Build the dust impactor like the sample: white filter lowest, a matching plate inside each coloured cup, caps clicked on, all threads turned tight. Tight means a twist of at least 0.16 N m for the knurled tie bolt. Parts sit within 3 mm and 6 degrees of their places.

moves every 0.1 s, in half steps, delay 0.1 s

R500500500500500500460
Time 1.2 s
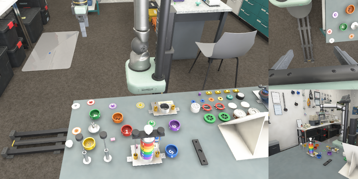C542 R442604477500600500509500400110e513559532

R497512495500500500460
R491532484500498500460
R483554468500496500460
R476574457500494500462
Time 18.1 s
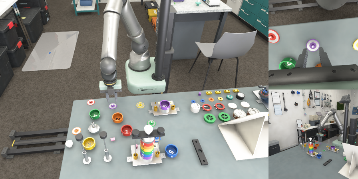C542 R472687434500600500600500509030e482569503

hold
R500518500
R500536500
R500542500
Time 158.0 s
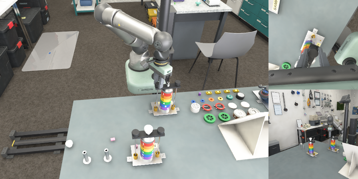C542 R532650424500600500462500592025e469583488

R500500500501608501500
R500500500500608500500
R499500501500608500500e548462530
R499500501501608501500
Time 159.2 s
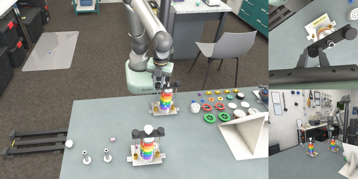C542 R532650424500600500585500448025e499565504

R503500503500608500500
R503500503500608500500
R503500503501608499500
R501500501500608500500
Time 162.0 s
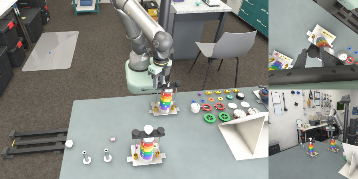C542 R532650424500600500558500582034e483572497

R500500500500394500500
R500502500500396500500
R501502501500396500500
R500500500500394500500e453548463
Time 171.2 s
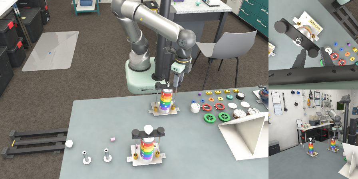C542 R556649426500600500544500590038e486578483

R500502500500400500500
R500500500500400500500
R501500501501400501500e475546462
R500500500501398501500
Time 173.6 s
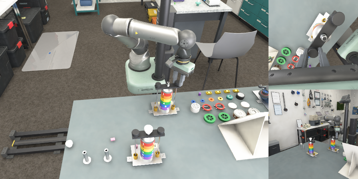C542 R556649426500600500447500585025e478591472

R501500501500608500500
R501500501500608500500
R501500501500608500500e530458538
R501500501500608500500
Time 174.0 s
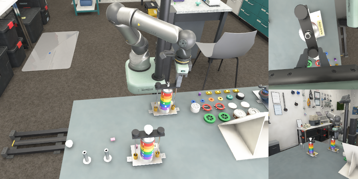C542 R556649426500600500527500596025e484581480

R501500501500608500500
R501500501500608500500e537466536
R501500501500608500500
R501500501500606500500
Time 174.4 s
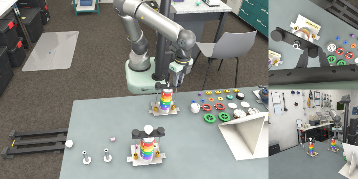C542 R556649426500600500590500544025e493573489

R501500501500608500500e537476528
R501500501500608500500
R501500501500608500500
R501500501500608500500
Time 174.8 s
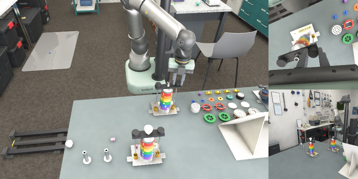C542 R556649426500600500593500463025e501568495

R501500501500606500500
R501500501500606500500
R501500501500608500500e519496509
R501500501500608500500
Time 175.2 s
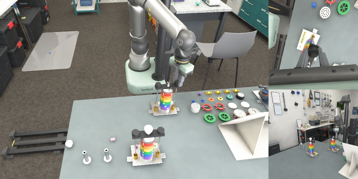C542 R556649426500600500535500406025e507566498

R501500501500608500500
R501500501500604500500
R501500501500570500500
hold
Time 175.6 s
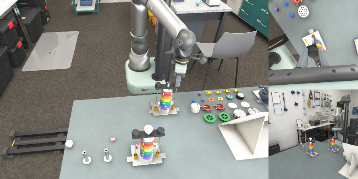C542 R556649426500600500465500406025e510565501

R501500501500504500500
hold
R501500501500498500510
R501500501500498500509
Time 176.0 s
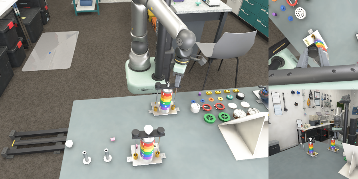C542 R556649426500600500463500407035e510565501

R500500500500496500500
R499500499501462501500
R499500499501420501500
R500500500500400500500
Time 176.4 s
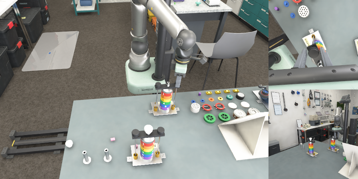C542 R556649426500600500492500400034e509566500

R500500500500394500500e478506488
R500502500500394500500
R499502499501394499500
R501500501501394499500
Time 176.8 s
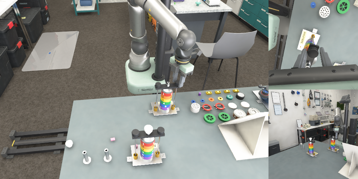C542 R556649426500600500568500427034e505567497

R500500500500394500500e469512480
R500500500500394500500
R499500499500394500500
R500500500500394500500
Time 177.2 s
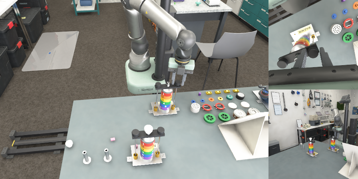C542 R556649426500600500600500500034e498570493

R501500501500394500500e460524470
R500500500500396500500
R499500499500396500500
R500502500500394500500e461534462
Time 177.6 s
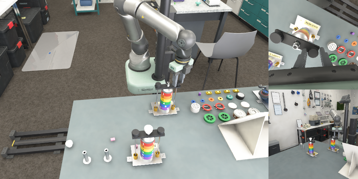C542 R556649426500600500569500573034e489576486

R500502500500394500500
R500500500500394500500e465542461
R501500501500394500500
R500502500500396500500e471544460
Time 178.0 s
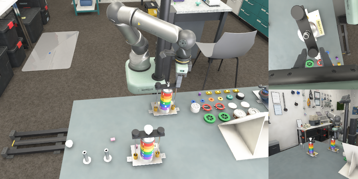C542 R556649426500600500493500600034e481585477

R500500500500396500500
R500500500500394500500e478548462
R500500500500394500500
R500502500500396500500e487548464
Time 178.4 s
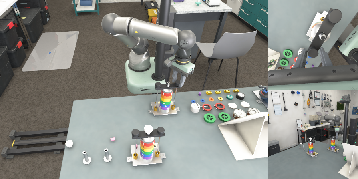C542 R556649426500600500422500563034e476595469

R501500501500398500500
R500500500500422500500
R500500500500454500500e498522485
R500500500500480500500
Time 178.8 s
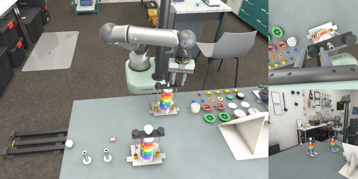C542 R556649426500600500400500509034e474603464

hold
hold
R500502500500500500466
hold
hold
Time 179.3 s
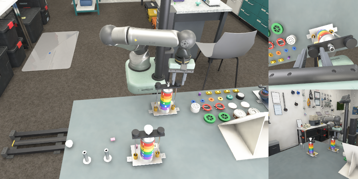C542 R556649426500600500400500507026e474603463

hold
R501500499500518500500
R501500499500560500500
R501500499500596500500e509460529
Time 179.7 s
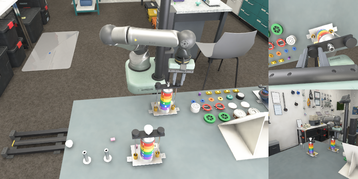C542 R556649426500600500402500519025e475600465

R500500500500608500500
R500500500500608500500e517452534
R500500500500608500500
R500500500500608500500e523452537
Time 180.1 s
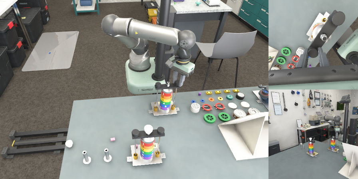C542 R556649426500600500447500585025e478589473

R500500500500608500500
R500500500500608500500e530456538
R500500500501608501500
R500500500501608501500
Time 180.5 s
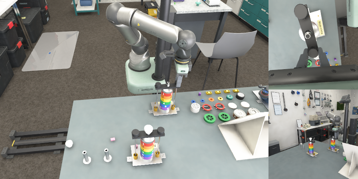C542 R556649426500600500527500596025e485580482

R499500501500608500500e537464536
R500500503500608500500
R500500503501606501500
R500500503501606501500e540478528
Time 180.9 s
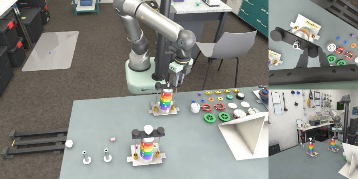C542 R556649426500600500590500544025e494572490

R500500503500608500500
R500500503500608500500
R501500501501608501500
R501500501500608500500e525490514
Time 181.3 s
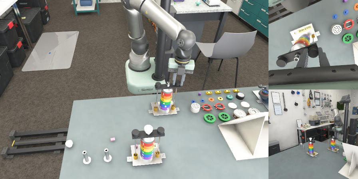C542 R556649426500600500593500463025e502568496

R501500501500608500500
R501500501500606500500
R501500501500606500500
R501500501500608500500
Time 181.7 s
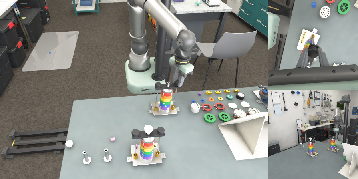C542 R555649426500600500535500406025e507566499

R501500501500608500500
R503500500500590500500
R503500500500548500500
hold
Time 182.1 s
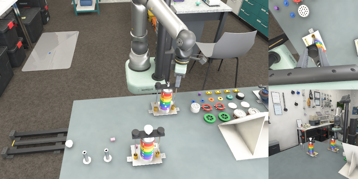C542 R555649426500600500465500406025e511565500

hold
R503500500500500500510
R503500500500498500509
R503500500500498500500
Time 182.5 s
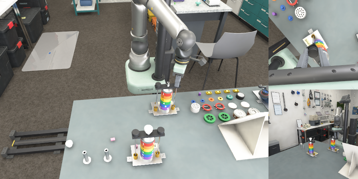C542 R556649426500600500462500407035e511565500

hold
R500500500500496500500
R500500500500462500500
R499500501500420500500
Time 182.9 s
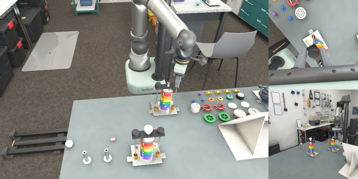C542 R556649426500600500468500405034e510565500

R497500500500400500500e478504488
R500500500500394500500
R500502500501394499500
R500500500500394500500
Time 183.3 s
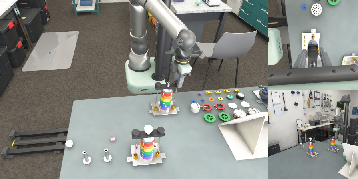C542 R556649426500600500543500410034e506566498

R499500499500394500500
R500500500500394500500e471514479
R500500500500396500500
R500500500500396500500
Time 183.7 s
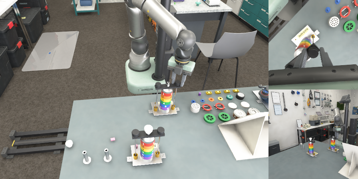C542 R556649426500600500595500469034e500569494

R500500500500394500500
R500500500500394500500e461524468
R500500500501394501500
R500502500500394500500
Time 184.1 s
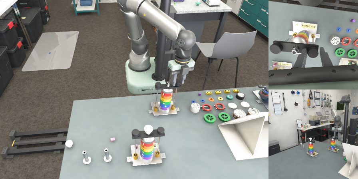C542 R556649426500600500587500549034e491574488

R501502501500394500500e460534464
R500500500500394500500
R500500497500396500500
R500500500500396500500e468544461
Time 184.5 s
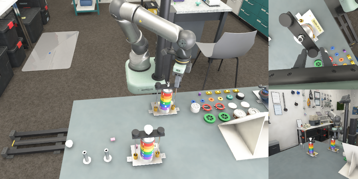C542 R556649426500600500524500597034e483582480

R500500500500394500500
R500502500500394500500
R501500501500396500500e478548462
R500500500500396500500
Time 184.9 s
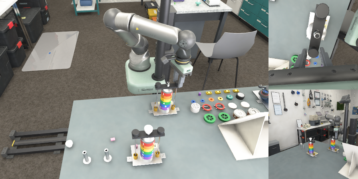C542 R556649426500600500445500584034e477592471

R499502499500394500500e484548464
R501502501500396500500
R500502500500422500500e493536475
R500500500500456500500
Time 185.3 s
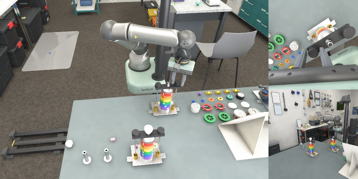C542 R556649426500600500402500521034e474602464

R500500500500480500500
hold
hold
R500500500500500500466
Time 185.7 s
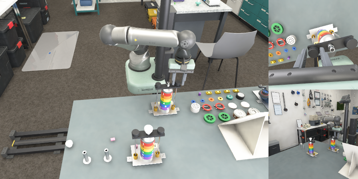C542 R556649426500600500400500507034e474603463

hold
hold
hold
R501500501500504500500
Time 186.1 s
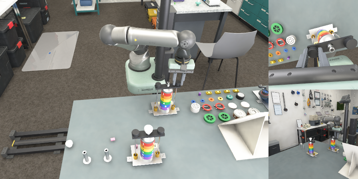C542 R556649426500600500400500507025e474603464

R501500501500538500500
R501500501500582500500e507466522
R501500501500602500500
R501500501500608500500e516452533
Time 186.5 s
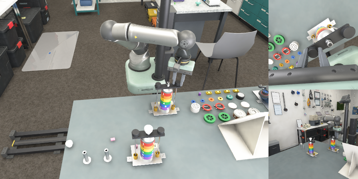C542 R556649426500600500417500555025e476596468

R501500501500608500500
R501500501500608500500
R501500501500608500500e528454538
R501500501500608500500
